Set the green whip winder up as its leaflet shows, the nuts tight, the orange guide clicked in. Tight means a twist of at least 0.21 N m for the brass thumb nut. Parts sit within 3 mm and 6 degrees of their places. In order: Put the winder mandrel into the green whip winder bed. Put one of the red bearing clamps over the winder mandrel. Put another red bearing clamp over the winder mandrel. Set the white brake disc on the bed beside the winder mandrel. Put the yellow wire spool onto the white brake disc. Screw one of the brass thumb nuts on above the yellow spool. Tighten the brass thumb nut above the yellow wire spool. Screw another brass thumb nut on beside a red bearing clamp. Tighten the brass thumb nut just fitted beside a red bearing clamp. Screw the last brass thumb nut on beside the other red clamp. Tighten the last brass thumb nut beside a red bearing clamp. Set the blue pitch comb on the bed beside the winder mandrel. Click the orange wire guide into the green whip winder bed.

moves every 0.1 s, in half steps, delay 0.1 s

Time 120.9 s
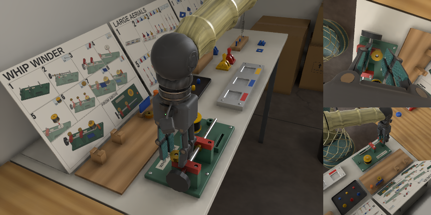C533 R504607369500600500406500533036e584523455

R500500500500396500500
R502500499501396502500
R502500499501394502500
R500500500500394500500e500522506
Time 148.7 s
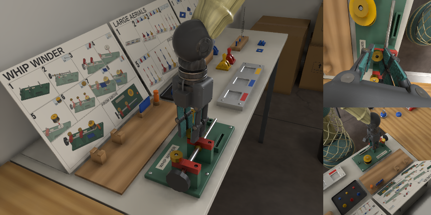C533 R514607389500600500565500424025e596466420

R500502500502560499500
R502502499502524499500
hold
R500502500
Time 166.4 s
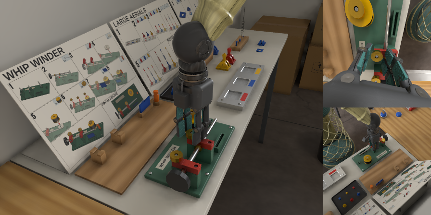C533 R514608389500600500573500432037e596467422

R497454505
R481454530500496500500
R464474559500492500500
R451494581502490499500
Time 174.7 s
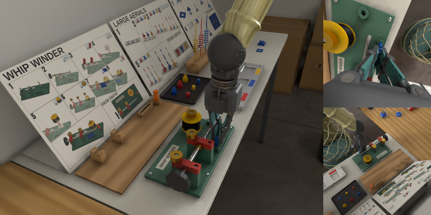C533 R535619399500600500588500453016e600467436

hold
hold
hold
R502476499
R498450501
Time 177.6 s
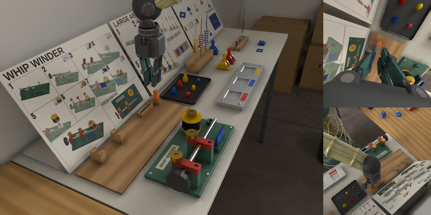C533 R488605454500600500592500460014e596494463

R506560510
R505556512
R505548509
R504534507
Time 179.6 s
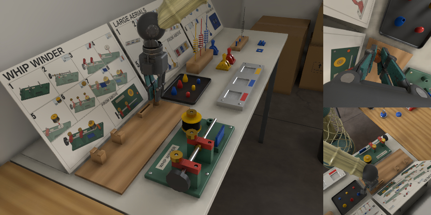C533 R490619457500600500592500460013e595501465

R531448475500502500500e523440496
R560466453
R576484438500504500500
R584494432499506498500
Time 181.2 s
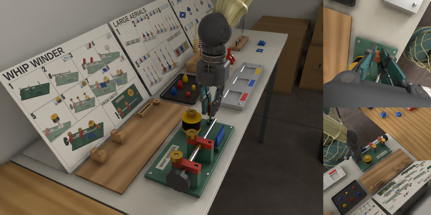C533 R532614424500600500588500453013e608468455

hold
hold
R502504499
R502510499
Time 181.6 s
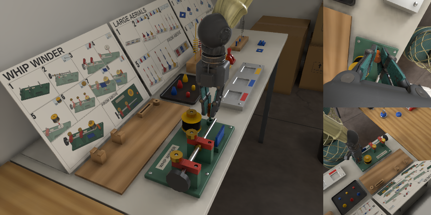C533 R532614424500600500588500453013e608468455

R502514499
R500512500
R500514500
R502516499
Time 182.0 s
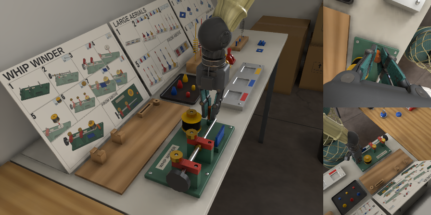C533 R532617424500600500588500453013e606470455

hold
hold
R500504500
hold
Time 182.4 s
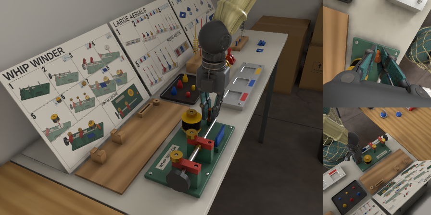C533 R532618424500600500588500453013e606470454

hold
R500508500
R500514500
R500518500
R500522500
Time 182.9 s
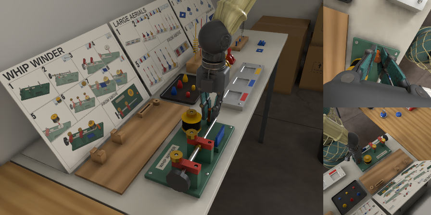C533 R532618424500600500588500453013e606471455

hold
Re491506489
R502512499
R502504499
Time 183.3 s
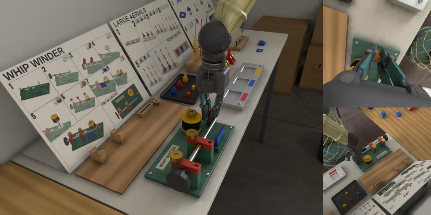C533 R532618424500600500588500453013e605470453

R502498499
R502494499
R502492499
hold
hold
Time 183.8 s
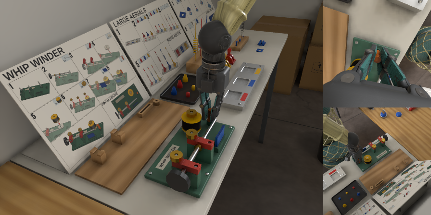C533 R532618424500600500588500453013e606470453

R502496499500500500516
R502498499
hold
hold
hold
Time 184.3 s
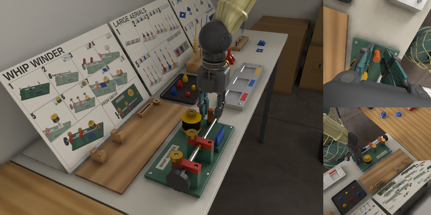C533 R532618424500600500588500453029e606470453

hold
R500500500
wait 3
R499476498
R500448500
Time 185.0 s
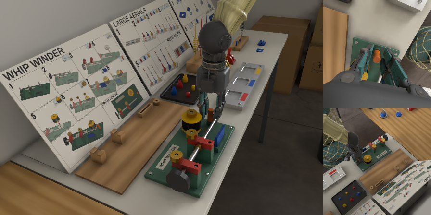C533 R532618424500600500588500453029e607469454

R504424499
R514414498501500504500
R530418495502500511500
R550424490503500519500
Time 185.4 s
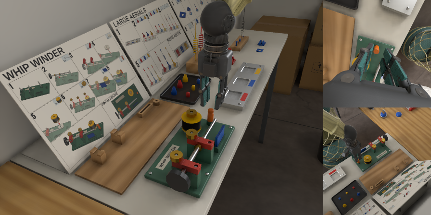C533 R534602424497600501588503453029e617457454

R567434489503500524500
R573442489504500526500
R573448489504500526500
R569452490503500524500
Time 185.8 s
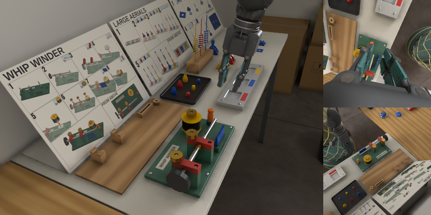C533 R548588422479598503586520453029e635437442

R554462492503500519500
R539474495502500511500e540458430
R519488497500500506500e520478459
Re505494488
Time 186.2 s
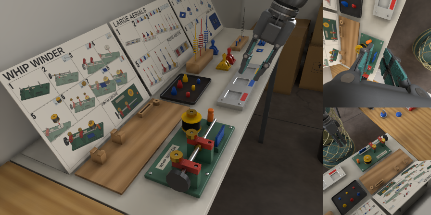C533 R558581420466594505583532454029e645427428

hold
hold
hold
hold
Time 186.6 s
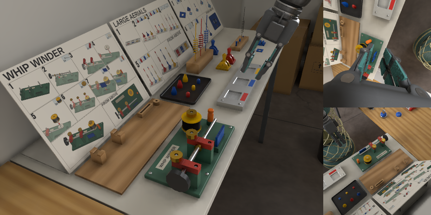C533 R558581420466594504583532454029e645427428

hold
hold
hold
hold
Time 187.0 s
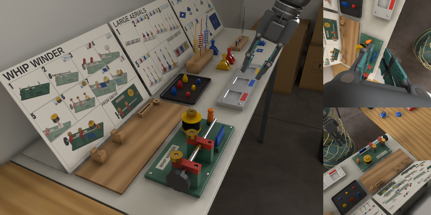C533 R558581420466594504583532454029e645427428

hold
hold
hold
hold
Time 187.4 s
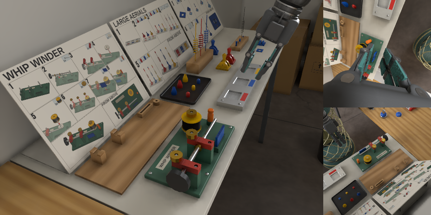C533 R558581420466594504583532454029e645427428

done
